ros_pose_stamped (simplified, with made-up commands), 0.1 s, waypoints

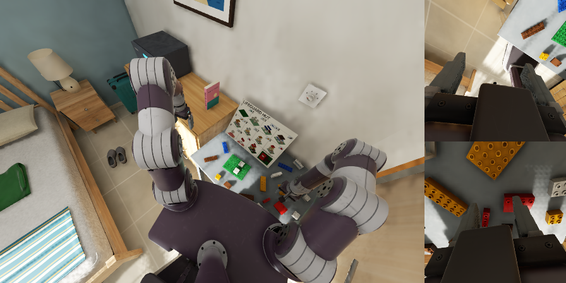R 340 -259 78, -1 1 -100, -33 -94 -1, 56. L 390 394 325, 0 0 -100, 0 -100 0, 94. Base. Camera 6 30 938, 48 23 -85, 43 -90 0
right_pose: {position: {x: 0.3397, y: -0.2593, z: 0.0776}, orientation: {x: -0.986, y: 0.169, z: 0.005, w: 0.006}}
right_gripper: {position: 0.0556}
left_pose: {position: {x: 0.3902, y: 0.3941, z: 0.3249}, orientation: {x: 1.000, y: 0.000, z: -0.001, w: 0.001}}
left_gripper: {position: 0.0940}
base: {forward: 0.0000, left: 0.0000, turn_left: 0.000}

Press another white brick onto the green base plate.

right_pose: {position: {x: 0.2965, y: -0.3653, z: 0.0603}, orientation: {x: -0.987, y: 0.161, z: 0.005, w: 0.000}}
left_pose: {position: {x: 0.3899, y: 0.3946, z: 0.3249}, orientation: {x: 1.000, y: 0.000, z: -0.001, w: 0.000}}
base: {forward: 0.0004, left: 0.0001, turn_left: 0.001}
